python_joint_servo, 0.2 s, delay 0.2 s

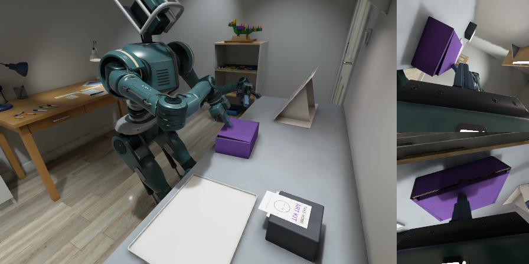R joints 77 24 -89 121 -128 83 -85, 406 6 881, 42 21 -89, -8 98 19, 0. L joints 9 35 -1 108 103 -70 42, 445 168 925, 28 -93 -24, 25 -17 95, 0. Torso joints 346. Base. Camera 640 -808 1278, -38 80 -46, 91 41 -3
right.servo_j([1.345, 0.420, -1.549, 2.111, -2.239, 1.451, -1.478])
right.gripper.move(0.000)
left.servo_j([0.150, 0.614, -0.012, 1.891, 1.793, -1.227, 0.735])
left.gripper.move(0.000)
torso.move(0.346)
base.move(0.000, 0.000, 0.000)

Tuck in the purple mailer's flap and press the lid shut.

right.servo_j([1.317, 0.434, -1.573, 2.117, -2.281, 1.423, -1.470])
right.gripper.move(0.015)
left.servo_j([0.502, 0.686, -0.347, 1.949, 1.443, -1.366, 0.851])
